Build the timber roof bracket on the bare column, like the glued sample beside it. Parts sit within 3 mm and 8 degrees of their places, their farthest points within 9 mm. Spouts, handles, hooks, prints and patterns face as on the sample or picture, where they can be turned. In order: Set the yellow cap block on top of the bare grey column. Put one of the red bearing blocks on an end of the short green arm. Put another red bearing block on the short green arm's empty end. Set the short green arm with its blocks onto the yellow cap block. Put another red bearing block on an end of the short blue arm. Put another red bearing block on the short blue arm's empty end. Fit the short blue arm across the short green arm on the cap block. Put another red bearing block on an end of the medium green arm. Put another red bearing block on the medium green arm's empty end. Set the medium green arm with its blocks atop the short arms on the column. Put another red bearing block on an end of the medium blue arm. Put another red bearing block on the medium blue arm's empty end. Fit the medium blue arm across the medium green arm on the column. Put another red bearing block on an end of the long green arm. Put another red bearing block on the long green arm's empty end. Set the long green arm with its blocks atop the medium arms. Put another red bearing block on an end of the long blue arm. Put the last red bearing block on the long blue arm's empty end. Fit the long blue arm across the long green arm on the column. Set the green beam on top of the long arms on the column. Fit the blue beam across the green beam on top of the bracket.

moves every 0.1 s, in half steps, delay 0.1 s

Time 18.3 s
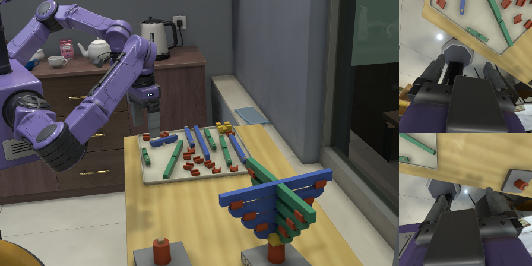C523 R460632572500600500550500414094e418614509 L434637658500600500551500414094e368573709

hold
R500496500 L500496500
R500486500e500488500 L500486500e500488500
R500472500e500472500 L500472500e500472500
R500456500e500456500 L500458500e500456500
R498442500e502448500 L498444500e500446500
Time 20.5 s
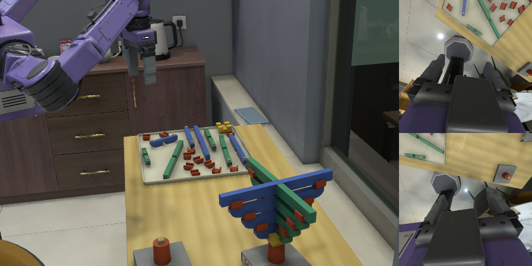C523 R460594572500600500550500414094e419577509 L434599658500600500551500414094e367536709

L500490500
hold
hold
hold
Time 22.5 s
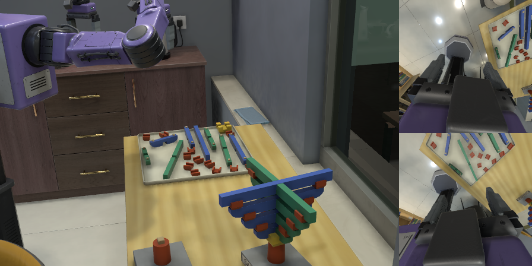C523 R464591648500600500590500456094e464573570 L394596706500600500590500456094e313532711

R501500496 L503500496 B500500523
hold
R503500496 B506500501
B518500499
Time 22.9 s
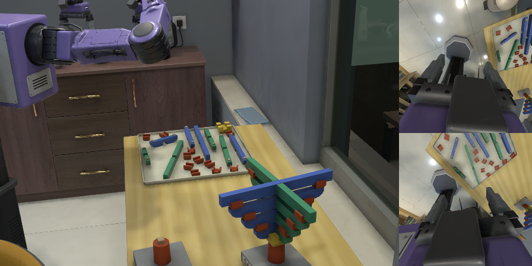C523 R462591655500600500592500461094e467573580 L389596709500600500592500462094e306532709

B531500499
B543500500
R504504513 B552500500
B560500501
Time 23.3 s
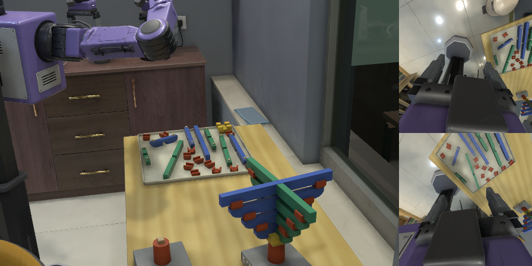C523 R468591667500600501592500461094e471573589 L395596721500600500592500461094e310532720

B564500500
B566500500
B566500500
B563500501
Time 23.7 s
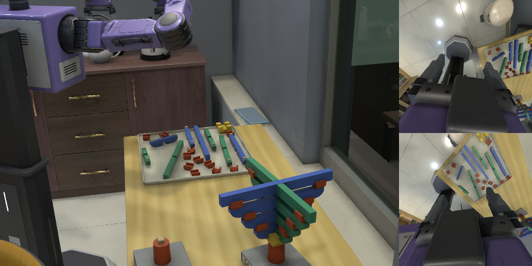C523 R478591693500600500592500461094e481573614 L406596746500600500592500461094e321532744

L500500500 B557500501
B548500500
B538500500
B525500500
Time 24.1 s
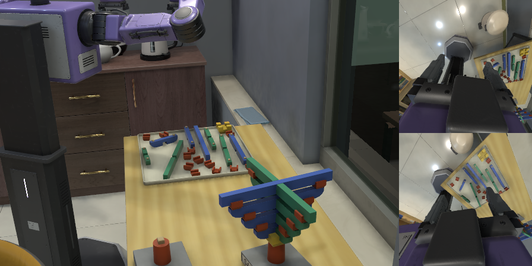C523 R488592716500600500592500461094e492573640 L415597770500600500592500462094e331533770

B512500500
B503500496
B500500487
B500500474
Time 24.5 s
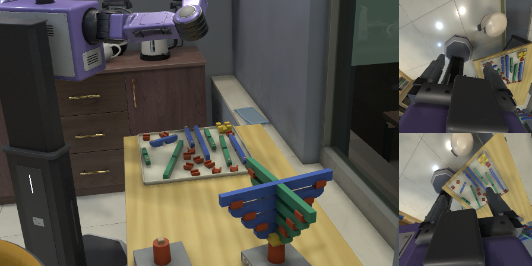C523 R489591718500600500592500460094e493573642 L417596772500600500592500461094e333533773

B500500462
R504502501 L506502501 B500500451
B500500442
R499498494 B500500434
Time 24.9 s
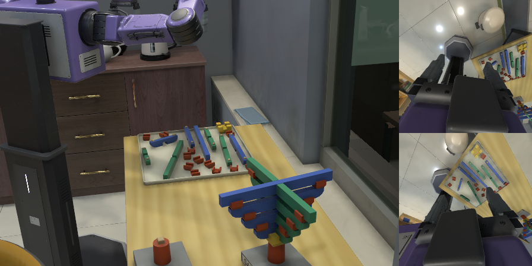C523 R493591703500600500587500450094e489573630 L427596765500600500587500450094e342532775

B500500427
B500500422
B500500420
B500500420
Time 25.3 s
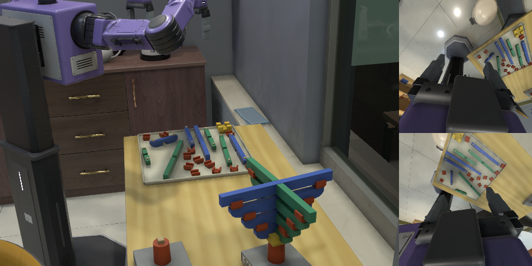C523 R494591674500600500574500432094e475573604 L444596749500600500574500433094e363533777

R500500500 B500500420
B500500423
B500500428
B500500435
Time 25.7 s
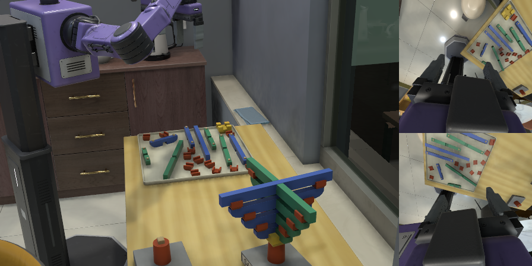C523 R490591644500600500557500417094e455573581 L458596728500600500557500418094e385533775

B500500443
B500500453
R499500504 B500500464
B500500476
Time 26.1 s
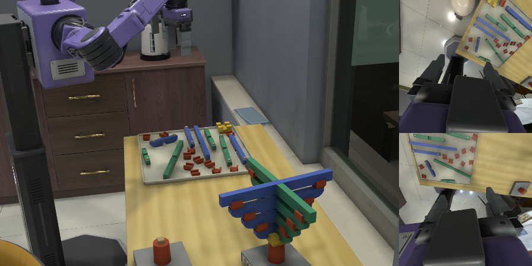C523 R482591624500600500543500410094e436573566 L464596713500600500543500410094e401533770

R501500504 B500500488
R501500504 L499500504
hold
hold
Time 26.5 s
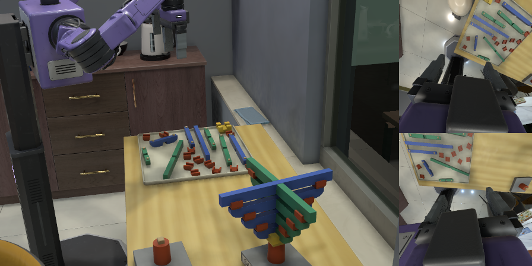C523 R481591621500600500540500408094e431573563 L465596710500600500540500408094e405533768

hold
hold
R504518511500500500460
R511540527500502498500
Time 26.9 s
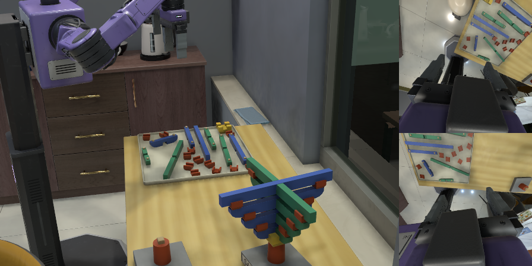C523 R481591621500600500540500408093e432573563 L465596710500600500540500409094e405533768

R522566553500504498500
R532584574501506496500
R537596591503506496500
R542600598503506495500
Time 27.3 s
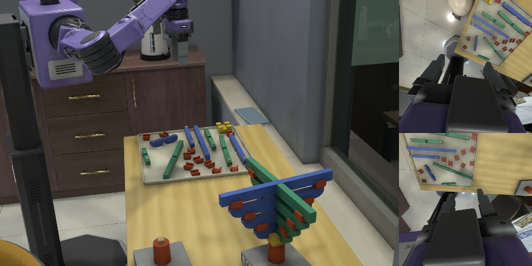C523 R484602629501600500538500407054e436575565 L465596710500600500540500409094e405533768

R543600602503508495500
R543598604503508495500
R542598606503508495500
R542598606503508495500
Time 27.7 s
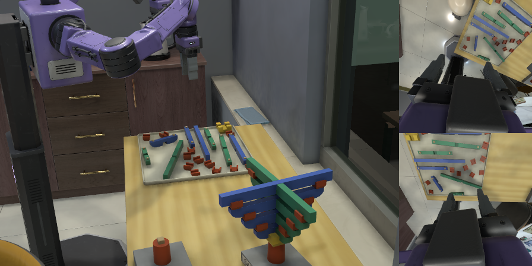C523 R491617645503600501534500406054e447580572 L465596710500600500540500409094e405533768

R543598604502508492500
R545598605502508492500
R545598605504508493500
R542598606503508495500e550562587
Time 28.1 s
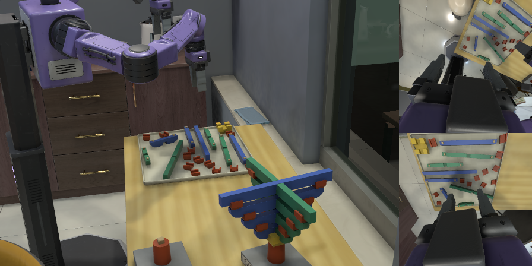C523 R498633661506600501530499405054e459588583 L465596710500600500540500409094e405533768

R542598606503508495500e543564592
R542598606503508495500e536564597
R543598604501508494500e529560600
R543598604501508494500e523556602
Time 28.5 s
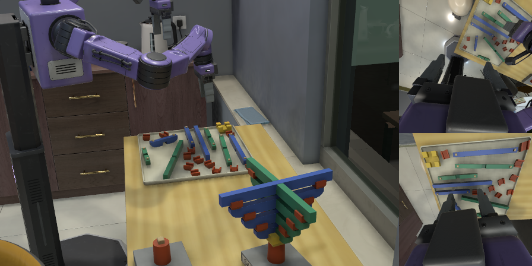C523 R505648678509600502526500403054e466597598 L465596710500600500540500409094e405533768

R543600602501508494500e516554605
R543600602504508493500e511550610
R543602600504508493500e502548613
R540602598504508493500e497542616
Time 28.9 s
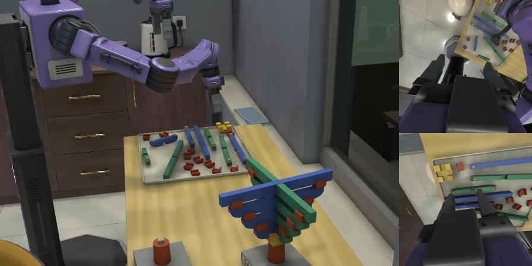C523 R512664694511599502522500402054e470606615 L465596710500600500540500409094e405533768

R534592584501506494500e491534606
R529580569501506494500e488526591
R519560547e489518567
R513544527e489514543
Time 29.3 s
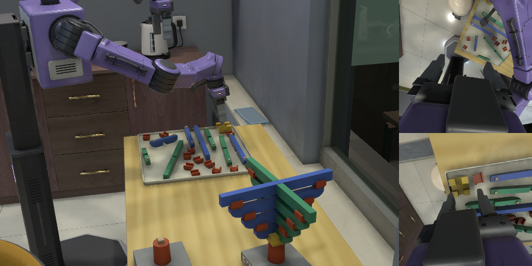C523 R518678707514599502518500402054e469611632 L465596710500600500540500409094e405532768

R506526513
hold
hold
hold
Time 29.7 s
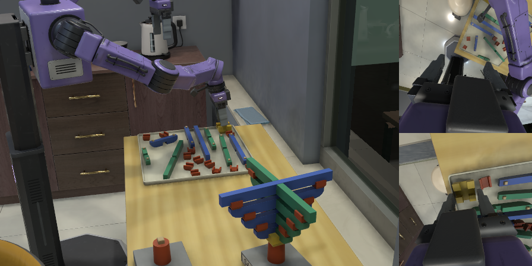C523 R519683710515599502518500402054e468613638 L465596710500600500540500409094e405532768

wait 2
R502502502
R502518502500502500500
R502532502
R500536500
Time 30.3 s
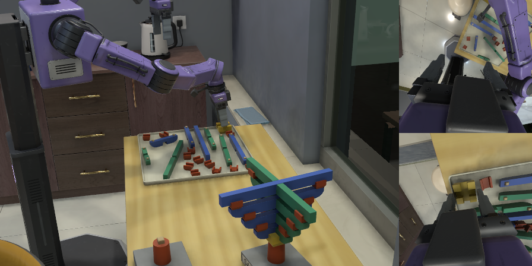C523 R519684710515599502517500401054e468613638 L465596710500600500540500409094e405532768

R498528502
R498516500
hold
hold
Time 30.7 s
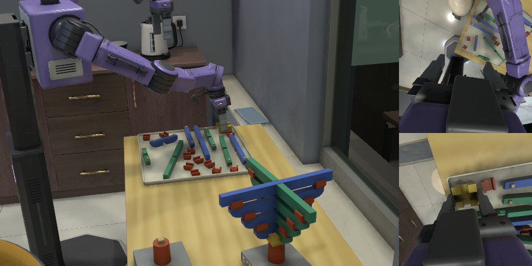C523 R519688710515599502517500401054e467614640 L465596710500600500540500409094e405532768

hold
R500500500500500500460
R500500500500500500460
R500500500500500500460
R500500500500500500490
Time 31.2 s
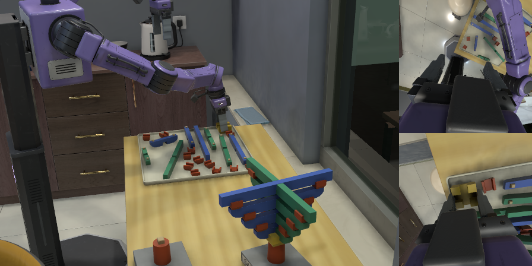C523 R519689710515599502517500401051e467614640 L465596710500600500540500409094e405532768

R500498500500500500490
R500484500500500500490
R499466496
R494444476e509490453
R489428453
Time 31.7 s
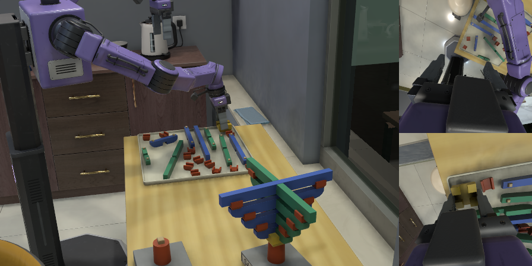C523 R519686710515599502517500401051e467614639 L465596710500600500540500409094e405532768

R482426417500498500500
R477432389e501480370
R471444370
R468454361500498502500
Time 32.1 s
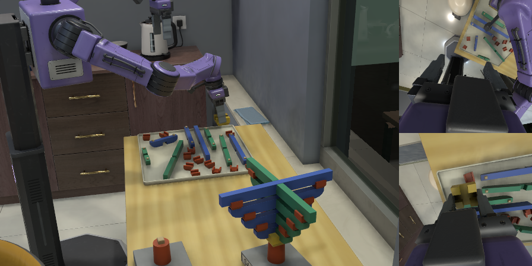C523 R516675697516599503517500402051e469611624 L465596710500600500540500409094e405533768

R465462357e469466357
R466468355e458462361
R466472355e449456368
R466474355500498502500e441448374
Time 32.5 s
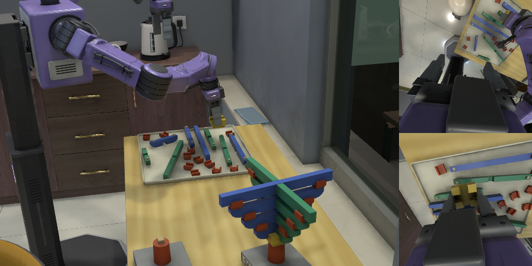C523 R511669675515599503518501402051e465606602 L465596710500600500540500409094e405533768

R466476355
R466478353
R464480352
R464480352
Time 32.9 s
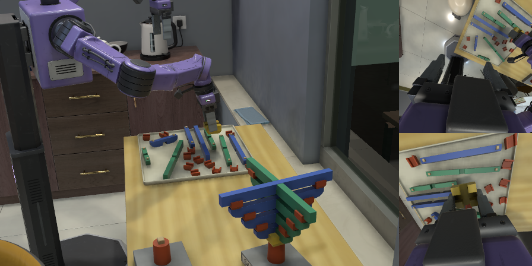C523 R506665652515599504519501402051e455597582 L465596710500600500540500409094e405533768

R464482352500498502500
R466484353
R466486353
R466486355500498500500e407406457
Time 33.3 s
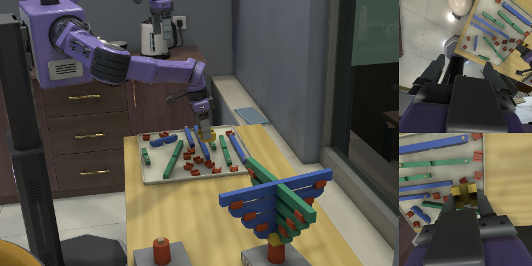C523 R501662629515599504520501402051e441583568 L465596710500600500540500409094e405533768

R466486355e412408470
R468486355498498500500
R468488353
R468490353
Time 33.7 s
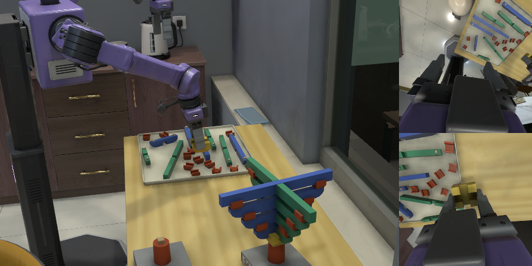C523 R495660605515599504521501402051e427569562 L465596710500600500540500409094e405533768

R466490353500498500500
R466490353
R466492353
R466492353
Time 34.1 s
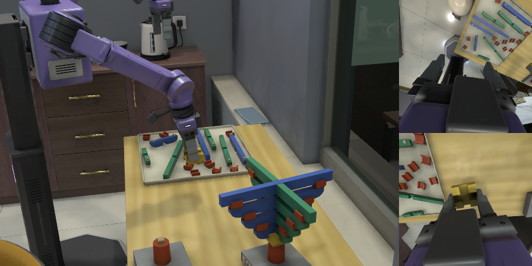C523 R490659582515599504522501402051e415560561 L465596710500600500540500409094e405533768

R468494353498498500500
R466494353
R466496353
R466496355500498500500
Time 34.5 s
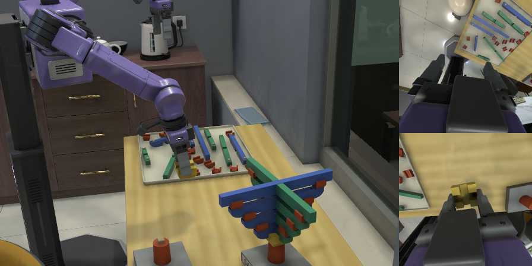C523 R485658559515599504523500403051e407558561 L465596710500600500540500409094e405533768

R466498355
R466500355500498500500
R466500355
R466502353498498500500
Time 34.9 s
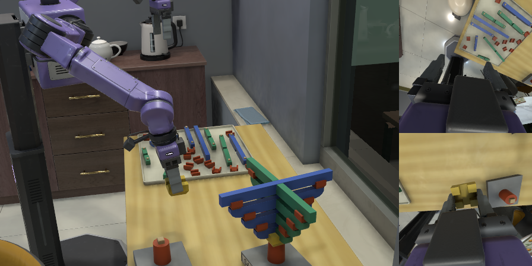C523 R479658535515599504524501403051e403562560 L465596710500600500540500409094e405533768

R466504353
R467508357498498500500
R472510372
R476512393
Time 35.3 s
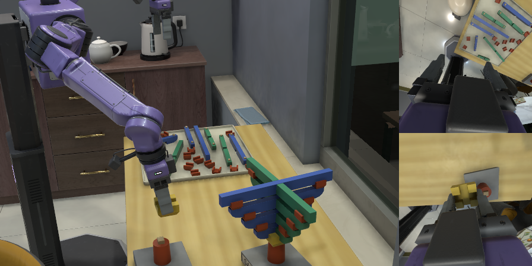C523 R474659512515599505524501403051e406568558 L465596710500600500540500409094e405532768

R484514426
R489512451
R495508475
hold
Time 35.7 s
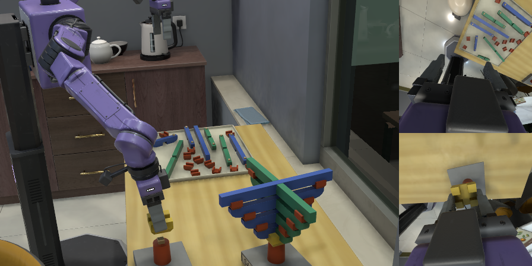C523 R471661500515599504525500403051e413576558 L465596710500600500540500409094e405532768

hold
hold
hold
R500512500500498500500
R500522500
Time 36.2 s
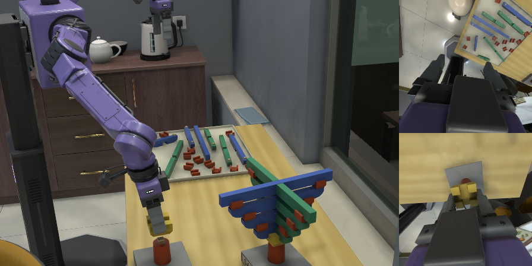C523 R471662499515599504525500403051e414577558 L465596710500600500540500409094e405532768

R502528498
R502524498
R502520500
R500518500
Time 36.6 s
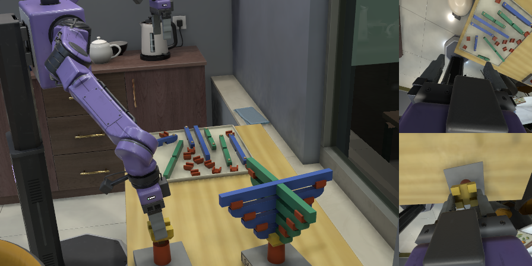C523 R472666499515599504526500403051e417579559 L465596710500600500540500409094e405532768

R498520502
R500522500
R500526500
R502532498
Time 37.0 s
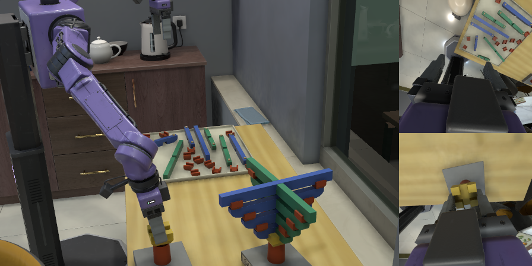C523 R471668499515599504525500403051e418580559 L465596710500600500540500409094e405532768

R502534498
R503534496
R502528498
R502518498
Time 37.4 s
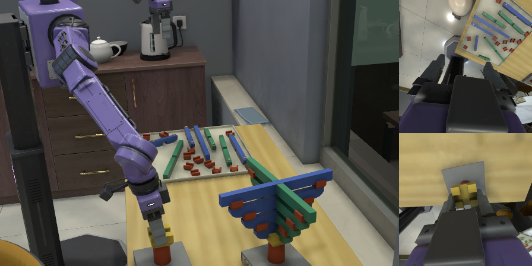C523 R471669499516599503525499403051e421583560 L464596711500600499540499409094e405532768

R500510500
R500502500
R500500500
hold
